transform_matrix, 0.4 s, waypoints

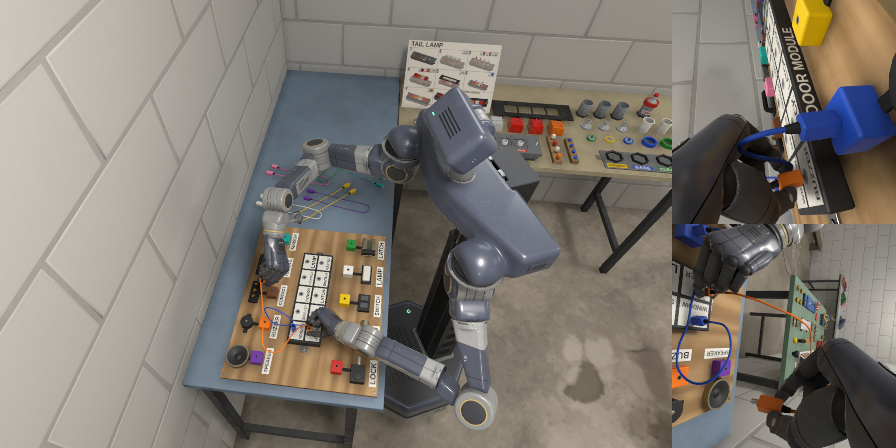R 554 -36 237, 66 18 -72, -33 94 -6, 2, tips 15 34 124, 16 57 125, 7 45 63, -10 43 56, -22 42 51. L 453 66 60, 74 -13 -66, 11 99 -7, 1, tips 12 -36 123, 16 -59 125, 6 -45 62, -10 -43 56, -22 -42 51. Base. Camera 535 610 1289, -18 -59 -79, -96 29 0
right matrix: -0.671 -0.328 0.665 0.554 -0.278 0.943 0.184 -0.036 -0.687 -0.062 -0.724 0.237; gripper: 0.002; thumb: 0.015 0.034 0.124; index: 0.016 0.057 0.125; middle: 0.007 0.045 0.063; ring: -0.010 0.043 0.056; little: -0.022 0.042 0.051
left matrix: -0.659 0.107 0.745 0.453 0.017 0.992 -0.128 0.066 -0.752 -0.072 -0.655 0.060; gripper: 0.001; thumb: 0.012 -0.036 0.123; index: 0.016 -0.059 0.125; middle: 0.006 -0.045 0.062; ring: -0.010 -0.043 0.056; little: -0.022 -0.042 0.051
base: 0.000 0.000 0.000

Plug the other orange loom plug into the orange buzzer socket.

right matrix: -0.671 -0.323 0.668 0.554 -0.279 0.944 0.176 -0.035 -0.687 -0.068 -0.723 0.237; gripper: 0.000; thumb: 0.018 0.052 0.118; index: 0.019 0.040 0.118; ring: -0.011 0.043 0.055; little: -0.022 0.041 0.051
left matrix: -0.668 0.104 0.737 0.453 0.026 0.993 -0.116 0.072 -0.744 -0.058 -0.666 0.050; gripper: 0.000; thumb: 0.018 -0.059 0.114; index: 0.021 -0.032 0.113; ring: -0.010 -0.044 0.055; little: -0.021 -0.041 0.051
base: 0.000 0.001 0.001
